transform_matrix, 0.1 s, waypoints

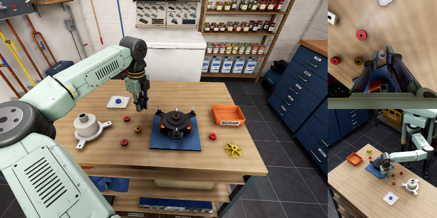R 750 -21 63, 0 0 -100, 71 -70 0, 19. Base. Camera 239 -17 474, 75 -16 -65, -21 -98 0
matrix: 0.703 0.711 -0.004 0.750 0.711 -0.703 0.001 -0.021 -0.003 -0.004 -1.000 0.063; gripper: 0.019
base: 0.000 0.000 0.000

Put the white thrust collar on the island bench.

matrix: 0.706 0.709 0.000 0.752 0.709 -0.706 -0.004 -0.018 -0.003 0.003 -1.000 0.023; gripper: 0.010
base: 0.001 0.000 0.000
